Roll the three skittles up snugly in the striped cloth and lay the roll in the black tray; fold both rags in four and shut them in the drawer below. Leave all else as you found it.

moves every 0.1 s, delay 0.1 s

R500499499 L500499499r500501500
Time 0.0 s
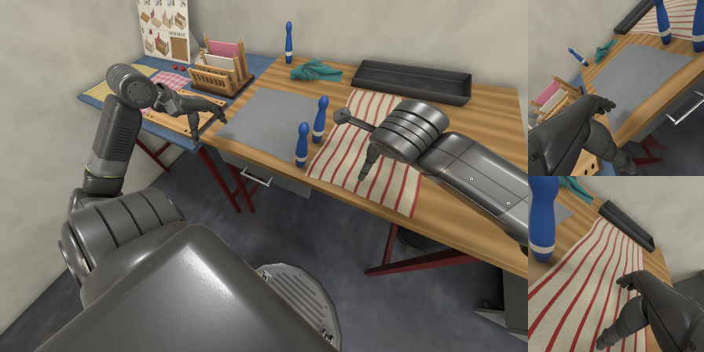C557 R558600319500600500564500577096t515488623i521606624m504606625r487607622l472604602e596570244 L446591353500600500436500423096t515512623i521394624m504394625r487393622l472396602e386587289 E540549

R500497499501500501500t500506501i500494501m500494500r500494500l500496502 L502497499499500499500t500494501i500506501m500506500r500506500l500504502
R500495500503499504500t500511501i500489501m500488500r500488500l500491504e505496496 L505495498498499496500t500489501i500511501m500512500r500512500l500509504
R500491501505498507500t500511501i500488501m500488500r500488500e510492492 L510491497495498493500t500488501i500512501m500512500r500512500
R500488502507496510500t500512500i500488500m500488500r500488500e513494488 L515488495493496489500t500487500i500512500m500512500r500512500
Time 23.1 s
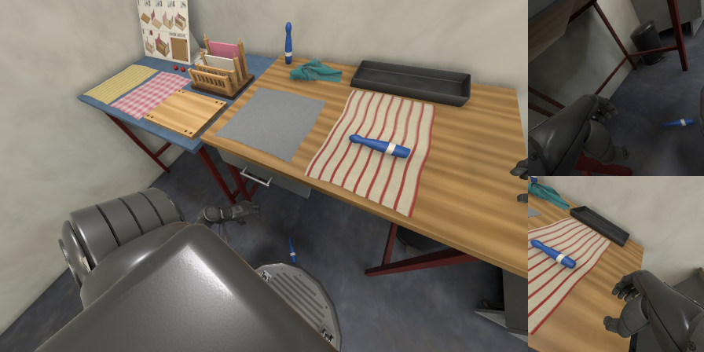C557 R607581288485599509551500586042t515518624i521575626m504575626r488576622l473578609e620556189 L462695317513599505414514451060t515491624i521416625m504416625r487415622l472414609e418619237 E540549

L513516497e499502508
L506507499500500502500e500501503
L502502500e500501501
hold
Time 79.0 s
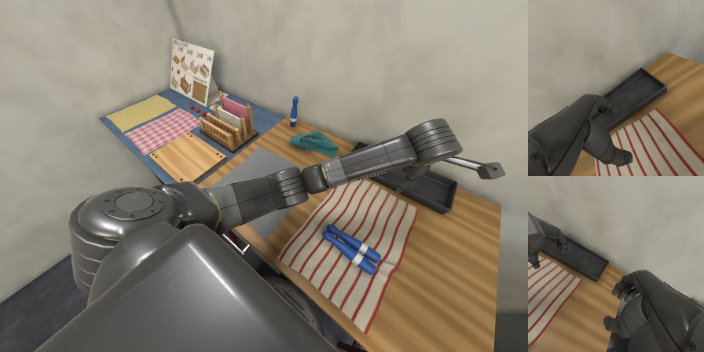C552 R628585276487599511566500575042t515518624i521575626m504575626r488576622l473578609e621564178 L600607327505600495430500429078t515500625i521407626m504407626r487406622l472405607e509594314 E540549

hold
hold
hold
hold
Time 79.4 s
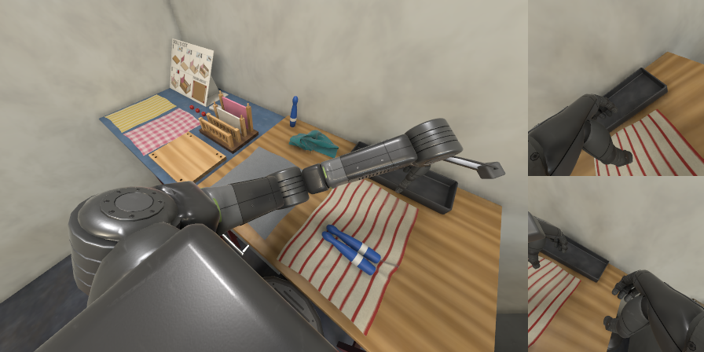C552 R628585276487599511566500575042t515518624i521575626m504575626r488576622l473578609e620564177 L600608327505600495430500429078t515500625i521407626m504407626r487406622l472405607e509594313 E540549

hold
hold
L492498506500498498500i500501500m500501500r500501500e492501508
L484496513500496495500t500494500i500507500m500505500r500507500l500504502e482503516
L473494523499494492500t500490500i500510500r500510500l500509502e471509520
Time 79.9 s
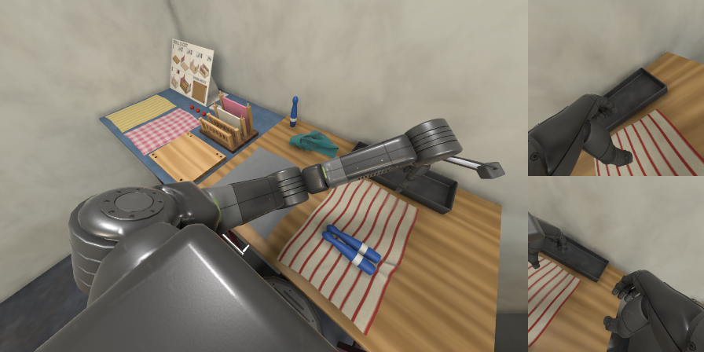C552 R628585276487599511566500575042t515518624i521575626m504575626r488576622l473578609e620564178 L600608328506600495430500428078t515500625i521407626m504407626r487406622l472405607e508594314 E540549

L466493529498492490500i500504500m500505500r500504500l500507502e462511523
L460493535498490488500t500497500i500503500m500505500r500504500l500504500e455513523
L458493537499489486500t500501500i500501500m500501500l500499499e454517517
L458494537499489486500t500497500i500504500m500501500
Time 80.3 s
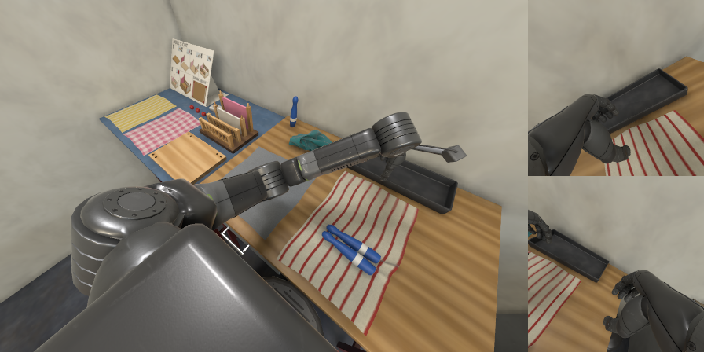C552 R628585276487599511566500575042t515518624i521575626m504575626r488576622l473578609e620564177 L589606338519598495439508421062t515491625i521415626m504414626r487414622l473416611e495598322 E540549

L458495537498489486500t500499500i500501500m500502500l499494498
L459495537498489487500t500498500i500501500l499497498
L459496537498489487500t500493499i500504499m500504499l499497498
L460496536499489486500t500500499i500499500m500501500l499498499
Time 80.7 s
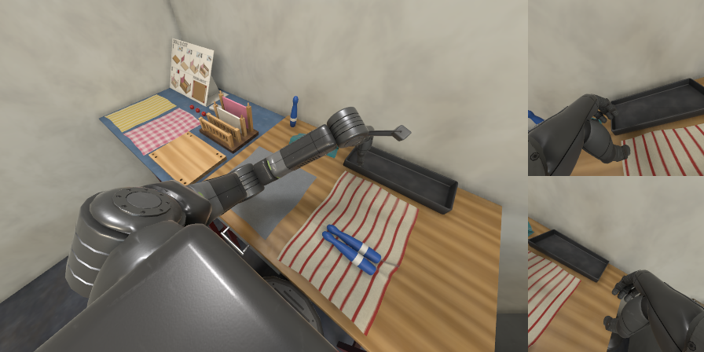C552 R629585276487599511566500575042t515518624i521575626m504575626r488576622l473578609e620564177 L574603353537593497453516413058t515490625i521417626m504416626r487416622l473416611e478605325 E540549

L461497536499489486500t500502500l499497498
L462498535499489486500l499497498
L463498535498489486500l499497498
L464499535498489487500l499497498e469507493
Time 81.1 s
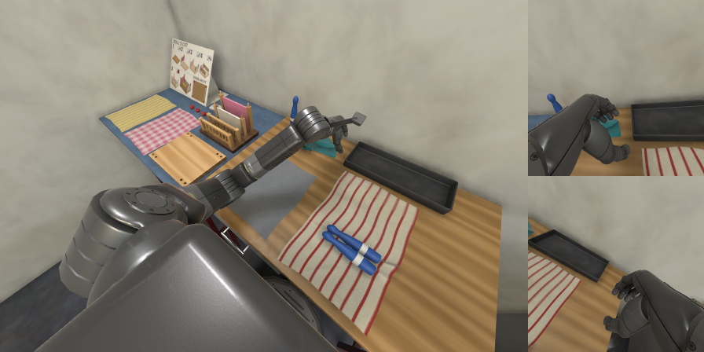C552 R629585276487599511566500575042t515518624i521575626m504575626r488576622l473578609e621564177 L561602367554584502470521407058t515490624i521417626m504417626r487416622l473418611e463610324 E540549

L465499535499488487500l499496498e472507492
L466500535499488486500l499496498
L466501535499488486500l499496498
L464501538499488485500
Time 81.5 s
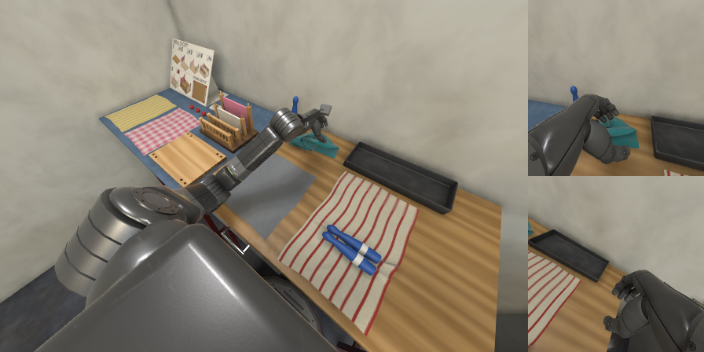C552 R629585276487599511566500575042t515518624i521575626m504575626r488576622l473578609e621564177 L548602381567574509488523403059t515490625i521416626m504417626r487416622l473418611e453613321 E540549

L463502539499488485500
L463503540499489485500
L462503541498489486500
L462503541499488486500
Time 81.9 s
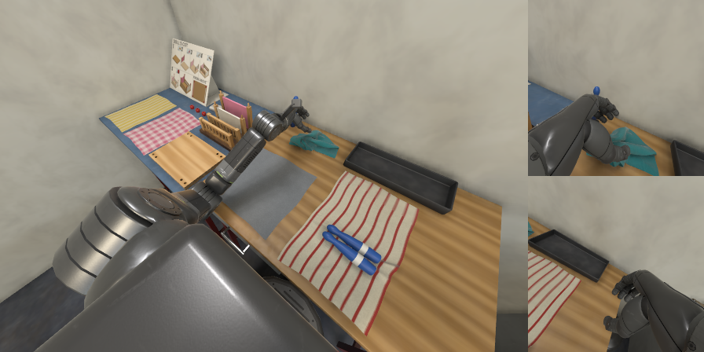C552 R629585276487599511566500575042t515518624i521575626m504575626r488576622l473578609e621564177 L535602396578560519507522403059t515490625i521416626m504417626r487416622l473418611e446616317 E540549

L463503540499488485500e496502496
L465504538499488485500
L467505536499488485500
L471506532498488486500
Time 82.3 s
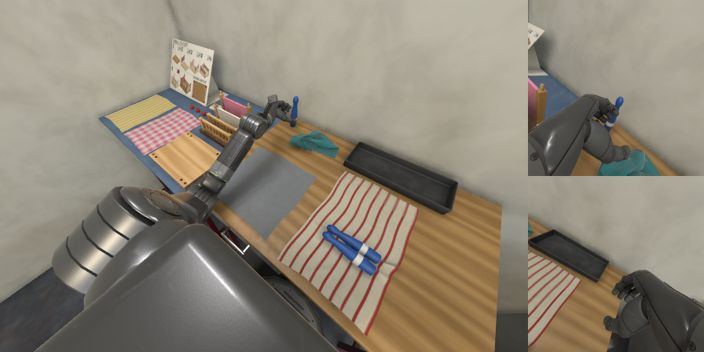C552 R629585276487599511566500575042t515518624i521575626m504575626r488576622l473578609e621564177 L521603412584544530526516405059t515490625i521416626m504417626r487416622l473418611e444616315 E540549

L475506528498488485500
L480505523499488485500
L485507517499488486500
L493510511499490488500
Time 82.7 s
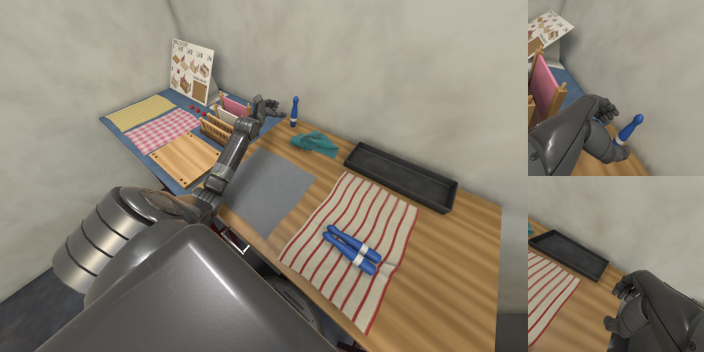C552 R629585276487599511566500575042t515518624i521575626m504575626r488576622l473578609e621564177 L512605424586528543542507410059t515490625i521416626m504417626r487416622l473418611e449618314 E540549

L501514508499492491500
L512520510500496494500
L519525513500498497500
L519523511
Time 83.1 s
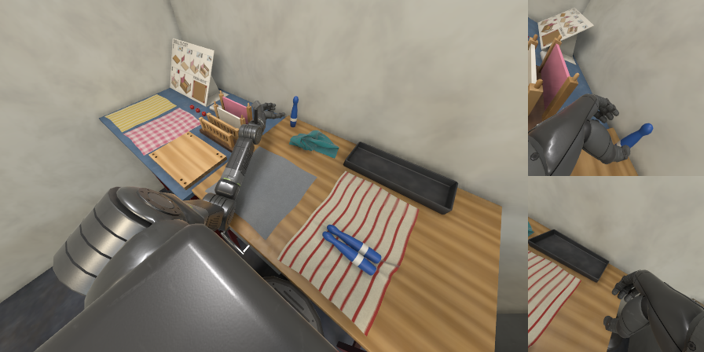C552 R629585276487599511566500575042t515518624i521575626m504575626r488576622l473578609e621564177 L511610429584517551552500415059t515490625i521416626m504417626r487416622l473418611e460620311 E540549

L514516508
L507507503
hold
L499499499
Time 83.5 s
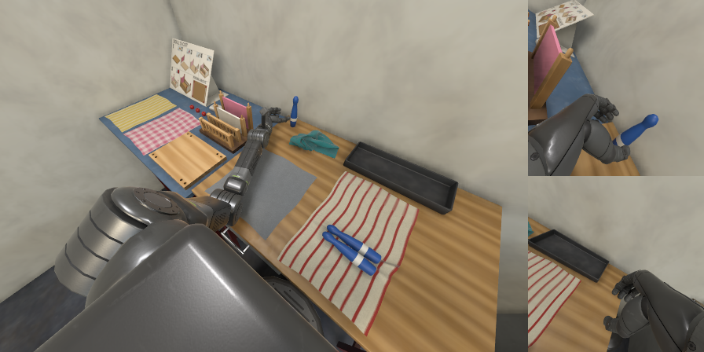C552 R629585276487599511566500575042t515518624i521575626m504575626r488576622l473578609e621564177 L517618433584517552552500415059t515490625i521416626m504417626r487416622l473418611e465618313 E540549

hold
hold
L503499502t500499500r500503500l499497498
L507500505t500494500i500503500m500502500l499500498
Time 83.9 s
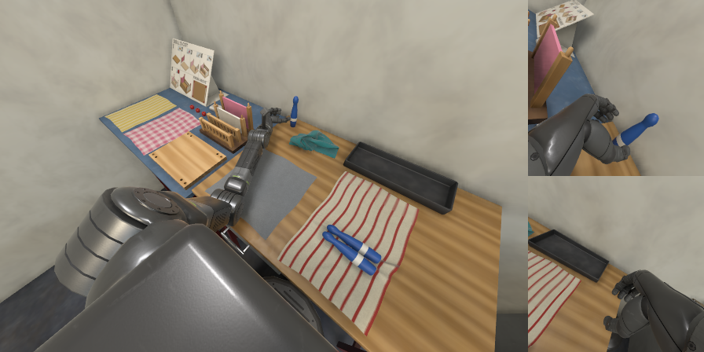C552 R629585276487599511566500575042t515518624i521575626m504575626r488576622l473578609e621564177 L517618433584517552552500415059t515490625i521416626m504417626r487416622l473418611e465618313 E540549

L513501508t500498500i500502500r500502500l499494498
L517503510t500497500r500501500l499500498
L521503513t501492499i500504499m500503499
L522504513t500498500i500501500m500501500
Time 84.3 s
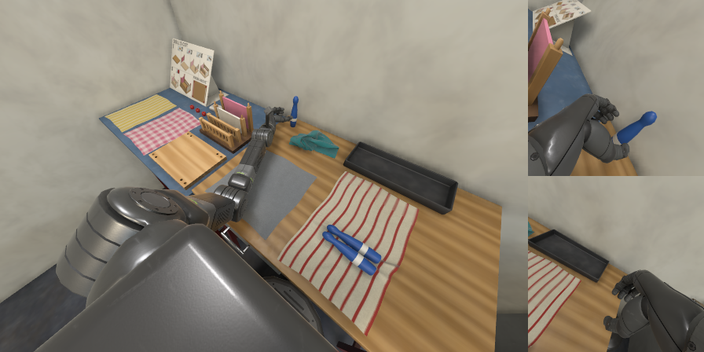C552 R629585276487599511566500575042t515518624i521575626m504575626r488576622l473578609e621564177 L522619435584517552552500415054t515487625i521418626m504418626r487419622l472415609e469616316 E540549

L521503512t500502500
L518502510
L512501508
L507500505
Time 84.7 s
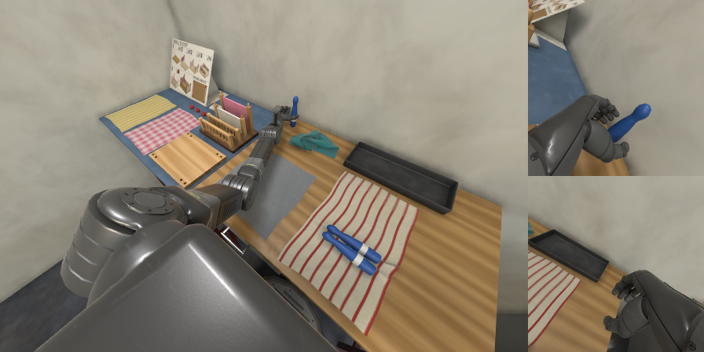C552 R629585276487599511566500575042t515518624i521575626m504575626r488576622l473578609e621564177 L530620440584517552552500415052t515486624i521419626m505419626r487419622l472417609e476609321 E540549

L503500502
hold
hold
hold
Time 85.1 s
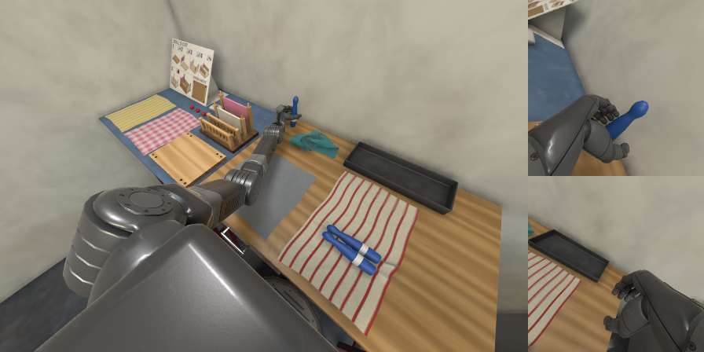C552 R629585276487599511566500575042t515518624i521575626m504575626r488576622l473578609e621564177 L532621442584517552552500415052t515487624i521419626m505419626r487419622l472417609e478607323 E540549

Lt500495500i500505500m499505500r500505500l500506500
hold
Lt500495500i500505500m500505500r500505500l500506500
Lt500496500i500505500m500506500r500505500l500506500
Lt500496500i500506500m500506500r500506500l500506500
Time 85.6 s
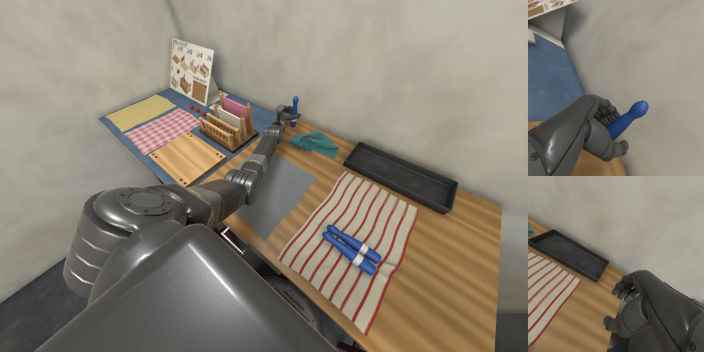C552 R629585276487599511566500575042t515518624i521575626m504575626r488576622l473578609e620564177 L532621442584517552552500415042t515482624i521425626m504425626r487424622l472424609e478607323 E540549

Lt500496500i500506500m500506500r500506500l500506500
Lt500496500i500506500m500506500r500506500l500505500
Lt500496500i500506500m500506500r500506500l501505500
Lt500496500i500506500m500506500r500506500l501505500
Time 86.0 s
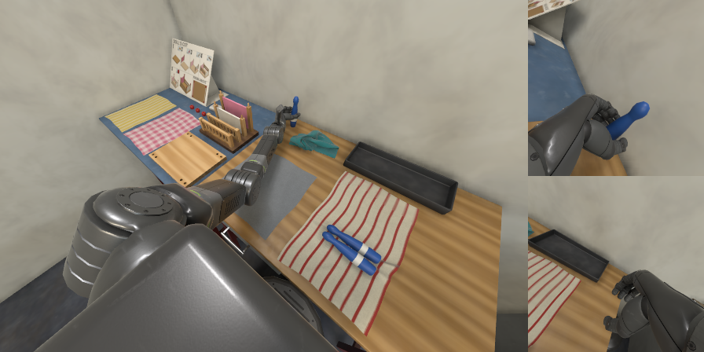C552 R629585276487599511566500575042t515518624i521575626m504575626r488576622l473578609e621564177 L532621442584517552552500415030t515477624i521432626m504433626r487432622l472431609e478607323 E540549

Lt500495500i500506500m500506500r500506500l500505500
Lt500495500i500506500m500506500r500506500l500504500
Lt499500500i500506500m500501500r500501499l500505500
Lt500494499i500503499m500502499r500502499l500505500
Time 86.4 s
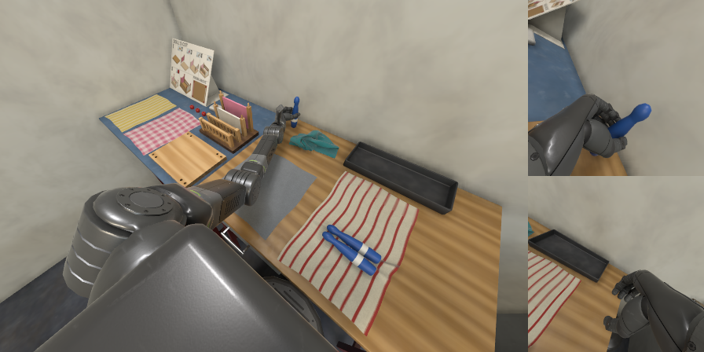C552 R629585276487599511566500575042t515518624i521575626m504575626r488576622l473578609e621564177 L532621442584517552552500415023t515476625i521438626m504438627r487438622l472437609e478607323 E540549

Lt500487497i500504498m500503498
Lt501482495i499506497m500504498
Lr500502499
Lt501483496i499509498m501506498l500502500
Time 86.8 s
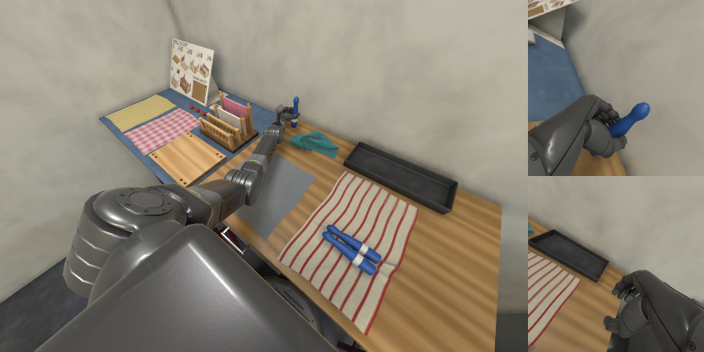C552 R629585276487599511566500575042t515518624i521575626m504575626r488576622l473578609e621564177 L532621442584517552552500415021t516473624i521438626m504438626r487438622l472442609e478607323 E540549

Lt500484496i500510497
hold
hold
L499497500
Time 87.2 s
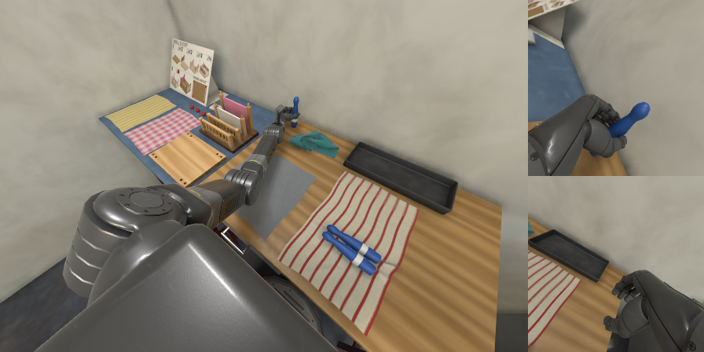C552 R629585276487599511566500575042t515518624i521575626m504575626r488576622l473578609e621564177 L532621442584517552552500415020t516474625i521439626m504438626r487438621l472443609e478607323 E540549

L499495500
L499492500
L499491499
L500493499
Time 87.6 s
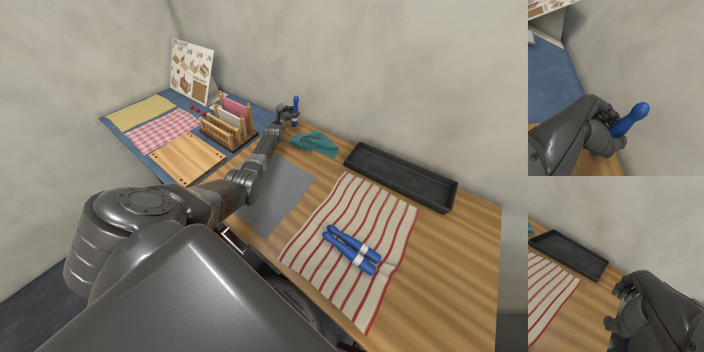C552 R629585276487599511566500575042t515518624i521575626m504575626r488576622l473578609e621564177 L532619442584517552552500415020t516474625i521439626m504438626r487438621l472443609e478607323 E540549

L500495499
hold
hold
hold
